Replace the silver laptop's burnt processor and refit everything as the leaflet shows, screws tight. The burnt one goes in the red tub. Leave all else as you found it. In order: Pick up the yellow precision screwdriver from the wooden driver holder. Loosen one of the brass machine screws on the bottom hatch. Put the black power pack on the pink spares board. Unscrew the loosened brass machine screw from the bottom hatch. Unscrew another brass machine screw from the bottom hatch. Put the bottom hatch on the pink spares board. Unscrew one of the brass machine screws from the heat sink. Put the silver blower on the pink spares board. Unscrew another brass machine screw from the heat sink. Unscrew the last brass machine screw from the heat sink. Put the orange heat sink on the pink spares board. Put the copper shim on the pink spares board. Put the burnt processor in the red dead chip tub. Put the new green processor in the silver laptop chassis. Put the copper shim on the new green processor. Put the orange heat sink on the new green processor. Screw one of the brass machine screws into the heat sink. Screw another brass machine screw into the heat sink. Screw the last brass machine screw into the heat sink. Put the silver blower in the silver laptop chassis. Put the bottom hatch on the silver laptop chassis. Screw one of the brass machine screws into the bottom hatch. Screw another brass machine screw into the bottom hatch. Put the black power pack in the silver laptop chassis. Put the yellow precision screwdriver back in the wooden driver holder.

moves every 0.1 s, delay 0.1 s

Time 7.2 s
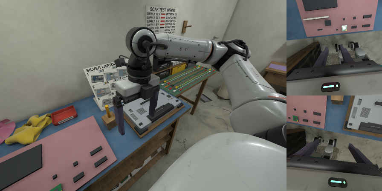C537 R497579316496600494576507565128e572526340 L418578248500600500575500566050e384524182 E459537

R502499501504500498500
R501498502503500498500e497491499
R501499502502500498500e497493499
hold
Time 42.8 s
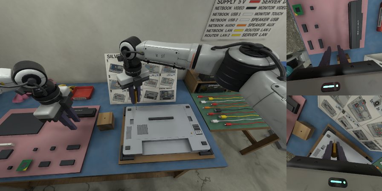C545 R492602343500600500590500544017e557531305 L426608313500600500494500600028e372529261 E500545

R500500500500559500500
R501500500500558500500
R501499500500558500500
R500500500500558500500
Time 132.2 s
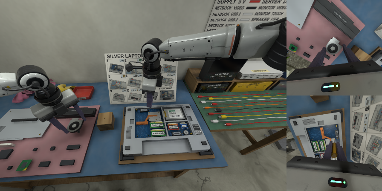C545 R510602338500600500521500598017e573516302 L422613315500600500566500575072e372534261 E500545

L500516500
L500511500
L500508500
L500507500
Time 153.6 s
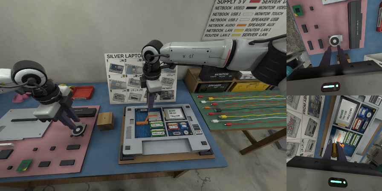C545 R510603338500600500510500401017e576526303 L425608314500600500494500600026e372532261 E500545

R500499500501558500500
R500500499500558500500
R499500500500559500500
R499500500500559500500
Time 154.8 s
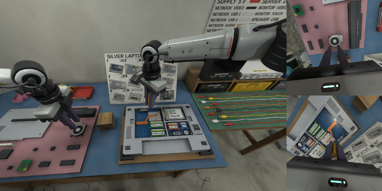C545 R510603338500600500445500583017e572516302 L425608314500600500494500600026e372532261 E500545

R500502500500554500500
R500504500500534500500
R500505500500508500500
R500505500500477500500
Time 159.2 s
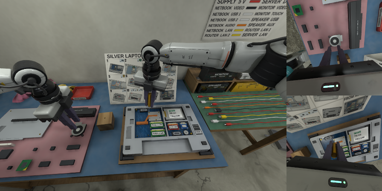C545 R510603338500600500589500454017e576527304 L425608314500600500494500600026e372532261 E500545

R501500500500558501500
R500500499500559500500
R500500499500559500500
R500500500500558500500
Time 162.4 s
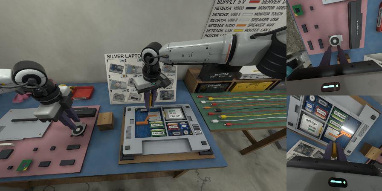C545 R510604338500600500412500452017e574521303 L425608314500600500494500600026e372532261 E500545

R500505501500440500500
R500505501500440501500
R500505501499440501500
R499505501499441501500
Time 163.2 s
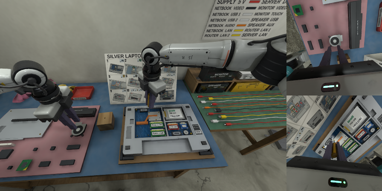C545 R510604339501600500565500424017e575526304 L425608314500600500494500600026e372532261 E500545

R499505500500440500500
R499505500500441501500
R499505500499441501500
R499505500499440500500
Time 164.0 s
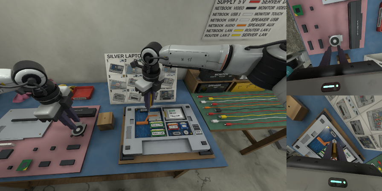C545 R510604339500600501572499569017e576529304 L425608314500600500494500600026e372532261 E500545

hold
hold
R501499500
R501494500500503500500
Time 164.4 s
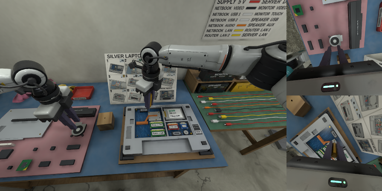C545 R509604339500600500564500577017e575529304 L425608314500600500494500600026e372532261 E500545

R502492499500523500500
R503495497500546500500
R503499496500556500500
R503500496500557500500e504492498
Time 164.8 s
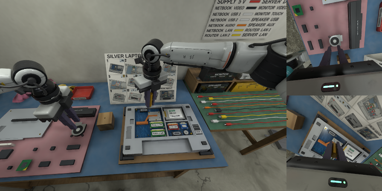C545 R510602338500600500592500540017e577528304 L425608314500600500495500600026e372532261 E500545

R503499496500557500500
R503498496500557500500
R503499496500557500500
R503499497500558500500
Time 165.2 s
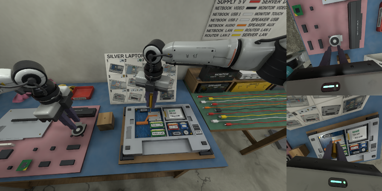C545 R512602336501600500590499457017e578525303 L425608314500600500494500600026e372532261 E500545

R504499496500558500500
R504499495500557501500
R504500495500557500500e505491497
R504500495500558500500e503489497
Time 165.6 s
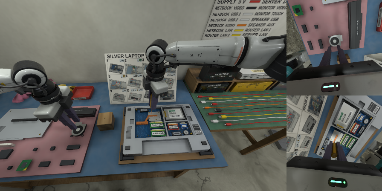C545 R513601334500600500525500403017e580523302 L425608314500600500494500600026e372532261 E500545

R503500495500558500500
R504500495500557500500
R505500495500557500500
R504500495500558500500
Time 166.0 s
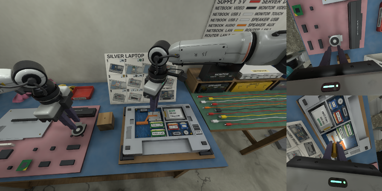C545 R515602332500600500442500418017e582519301 L425608314500600500494500600026e372532261 E500545

R504500495500558499500e500489497
R504500496500557499500e501488496
R503499496500557500500e500489497
R503500497500558500500
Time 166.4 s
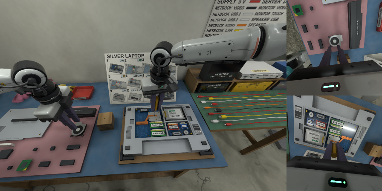C545 R517602330500600500400500492017e582515299 L425608314500600500494500600026e372532261 E500545

R503500497500558500500
R502500497500557500500
R502499497500557500500
R502500497500557499500e495487496
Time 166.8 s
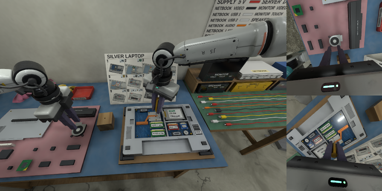C545 R518602329500600500430500571017e583511298 L425608314500600500494500600026e372532261 E500545

R502500497500557499500
R502500497500554500500
R502500498500534500500
hold
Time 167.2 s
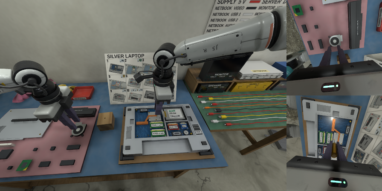C545 R519602327500600500502500600017e581506296 L425608314500600500495500600026e372532261 E500545

hold
R499500500500500500500
hold
hold
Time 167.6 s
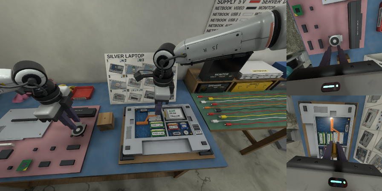C545 R519602327500600500506500600017e581505296 L425608314500600500495500600026e372532261 E500545

hold
R500504500
R499507500
R499507500
R499505500
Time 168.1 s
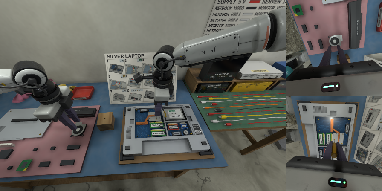C545 R518604327500600500506500600017e580506297 L425608314500600500494500600026e372532261 E500545

R500504500
R500503500500496500500
R500503499500476500500
R501505499500454500500
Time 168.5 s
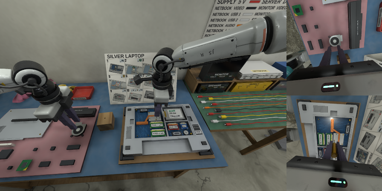C545 R518605327500600500499500600017e580507297 L425608314500600500494500600026e372532261 E500545

R501505499500444501500
R501505500499442500500e506511502
R501505500500441500500e504510502
R501505500500441500500e505510502
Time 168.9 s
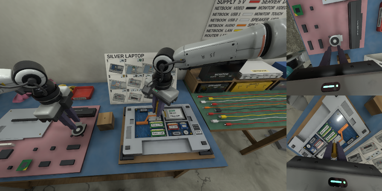C545 R518605327500600500426500567017e582511298 L425608314500600500494500600026e372532261 E500545

R501505500500441501500
R501505501500441501500
R501505501500441500500
R500505501500441500500
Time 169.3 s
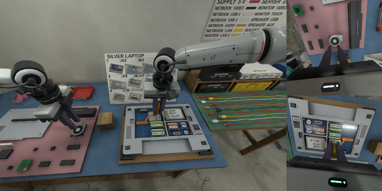C545 R519605327500600500401500485017e585515299 L425608314500600500494500600026e372532261 E500545

R500505501500442501500
R500505501500442501500e504508501
R500505501500441501500e503507501
R500505501500441501500e503508501
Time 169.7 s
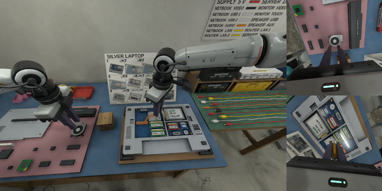C545 R519605327501600500448501415017e586519300 L425608314500600500494500600026e372533261 E500545

R500505501500441501500e503509501
R499505501500441501500e502508501
R499505501499441501500
R499505501499441501500
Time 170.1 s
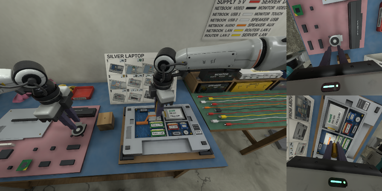C545 R519605327501600500533500406017e587521300 L425608314500600500494500600026e372532261 E500545

R499505500500442501500
R499505500500442501500
R498505500500441500500e500506501
R498505500499441500500e499504501
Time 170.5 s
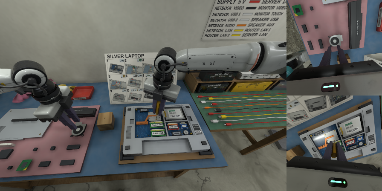C545 R519605328500600500594500465017e588524300 L425608314500600500495500600026e372532261 E500545

R499505499499441500500
R499505499499441500500
R499505499500441500500
R500505499499446500500
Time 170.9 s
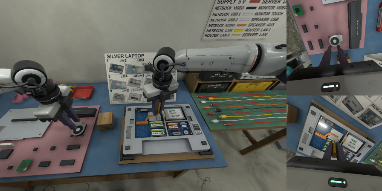C545 R519605328501600500586499551017e587526301 L425608314500600500494500600026e372532261 E500545

R500505499499466501500
hold
R500505499500498500500
hold
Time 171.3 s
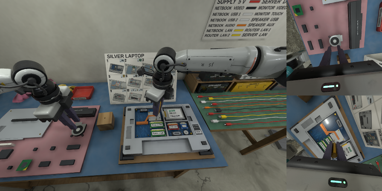C545 R518605328500600500559500581017e588527301 L425608314500600500494500600026e372532261 E500545

R500504500
R501500500
R501495500500504500500
R501494500500524500500e500492499
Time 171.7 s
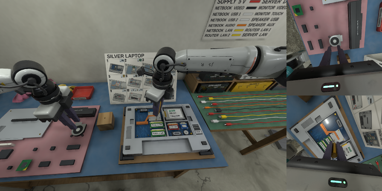C545 R518605327500600500559500581017e588527300 L425608314500600500494500600026e372532261 E500545

R500497500500546500500e499491499
R500500501500556500500
R500500501500557500500
R500499500500558501500
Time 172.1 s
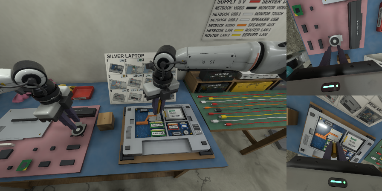C545 R519603328500600500597500525017e588525300 L425608314500600500494500600026e372532261 E500545

R501500500500558501500e500494499
R501500500500558500500
R500500500500558500500
R501500499500558500500
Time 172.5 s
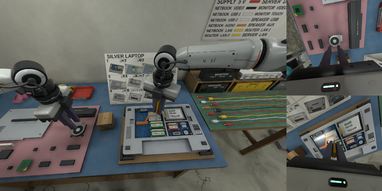C545 R519603328500600500581500442017e587522300 L425608314500600500494500600026e372532261 E500545

R501500499500558500500e498493499
R500500499500558500500
R500500500500558500500
R500500499500558500500e498493499
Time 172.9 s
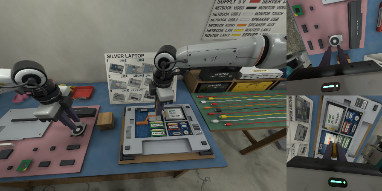C545 R519603327500600500507500400017e587520299 L425608314500600500494500600026e372532261 E500545

R500500499501558500500
R499500499501558500500
R499500499500558500500e497490498
R499500500500558500500
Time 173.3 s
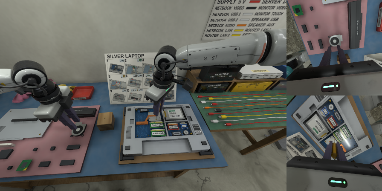C545 R519603327500600500428500431017e586517299 L425608314500600500494500600026e372532261 E500545

R500499500500558500500
R500499500500558500500
R500500500500558500500e495489498
R499500500500558500500
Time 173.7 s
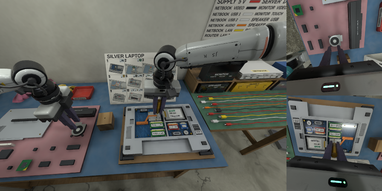C545 R519603327500600500401500512017e584513298 L425608314500600500494500600026e372532261 E500545

R499500500500557500500
R499500501500558500500
R500500501500558500500
R500501500500558500500e491486496
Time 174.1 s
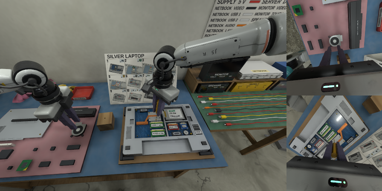C545 R519604327500600500445500584017e582509297 L425608314500600500494500600026e372532261 E500545

R500502500500554499500
R500503501500534499500
R500505500500508500500
R500505500500477501500
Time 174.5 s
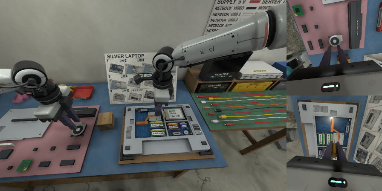C545 R519604327501600500504500600017e578504296 L425608314500600500494500600026e372532261 E500545

R500506499500453500500
R500506499499443500500
R501506499499441500500
R501506499499441501500
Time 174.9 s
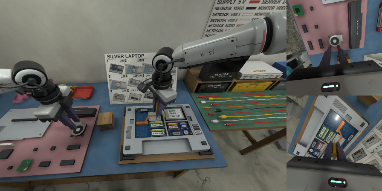C545 R518605327501600500441500581017e580508298 L425608314500600500495500600026e372532261 E500545

R501506499500441501500
R501506500500441500500e506511502
R501506500500441500500e505510502
R502506501499440500500e505511502
